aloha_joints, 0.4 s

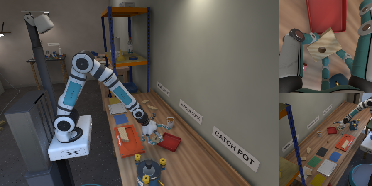R joints 4 18 128 -3 4 100, 592 -39 93, 50 -4 -86, -18 -98 -6, 57, tips 0 -37 146, 98 -32 140, 22 30 146, -21 29 146, -98 -31 140. Torso joints 669. Base. Camera 309 -810 780, 20 89 -40, 98 -22 -1
[0.072, 0.306, 2.230, -0.050, 0.078, 1.747, 0.36, 0.000, -0.037, 0.146, 0.098, -0.032, 0.140, 0.022, 0.030, 0.146, -0.021, 0.029, 0.146, -0.098, -0.031, 0.140, 0.669, 0.000, 0.000, 0.000]

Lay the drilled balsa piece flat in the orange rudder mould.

[-0.082, 0.216, 2.319, 0.002, 0.122, 1.207, 0.27, 0.000, -0.033, 0.145, 0.097, -0.032, 0.141, 0.021, 0.027, 0.145, -0.021, 0.027, 0.145, -0.099, -0.032, 0.140, 0.669, 0.000, 0.000, 0.000]
